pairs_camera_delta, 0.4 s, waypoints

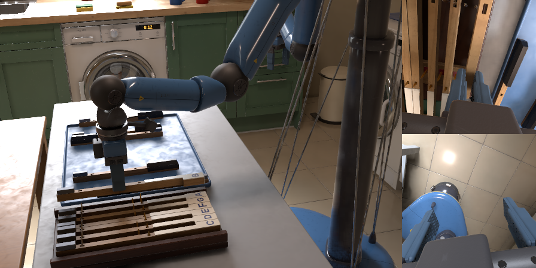R 332 -301 2050, 2 91 42, 71 -31 63, 94. L -191 114 1104, 2 91 42, -23 -41 88, 12. Base. Camera 658, -2 -91 -42

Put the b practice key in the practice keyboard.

R: position x=+0 y=+0 z=+0 rotation rx=+0.1 ry=-0.6 rz=+0.0 | L: position x=+1 y=+4 z=-4 rotation rx=-0.1 ry=+0.1 rz=+0.1 grip=-12 | base forward=+0 left=+0 turn_left=+0.0
